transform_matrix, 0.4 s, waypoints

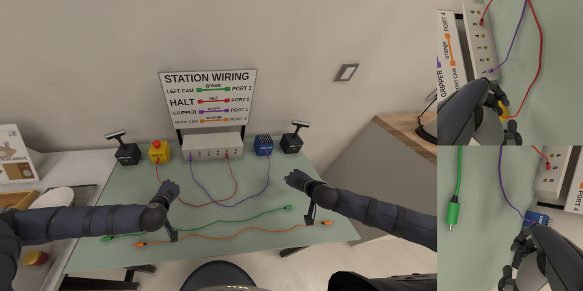R 444 -399 74, 39 -64 -66, 71 67 -23, 15, tips 17 26 107, 18 68 108, 6 43 74, -10 40 66, -22 39 59. L 436 201 75, 41 60 -69, -73 67 14, 14, tips 17 -26 106, 17 -68 108, 7 -44 74, -10 -41 66, -21 -39 60. Base. Camera 131 -7 662, 70 -6 -71, -8 -100 0
right matrix: -0.590 0.709 0.387 0.444 0.380 0.666 -0.642 -0.399 -0.713 -0.232 -0.662 0.074; gripper: 0.015; thumb: 0.017 0.026 0.107; index: 0.018 0.068 0.108; middle: 0.006 0.043 0.074; ring: -0.010 0.040 0.066; little: -0.022 0.039 0.059
left matrix: -0.547 -0.728 0.414 0.436 -0.443 0.671 0.595 0.201 -0.711 0.143 -0.689 0.075; gripper: 0.014; thumb: 0.017 -0.026 0.106; index: 0.017 -0.068 0.108; middle: 0.007 -0.044 0.074; ring: -0.010 -0.041 0.066; little: -0.021 -0.039 0.060
base: 0.000 0.000 0.000

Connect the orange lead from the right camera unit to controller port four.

right matrix: -0.279 0.946 0.165 0.344 0.646 0.312 -0.696 -0.441 -0.710 -0.088 -0.699 0.071; thumb: 0.016 0.025 0.107; index: 0.017 0.068 0.108; middle: 0.006 0.043 0.073; little: -0.021 0.039 0.059
left matrix: -0.249 -0.953 0.172 0.335 -0.666 0.297 0.684 0.253 -0.703 0.056 -0.709 0.072; gripper: 0.016; middle: 0.007 -0.043 0.073
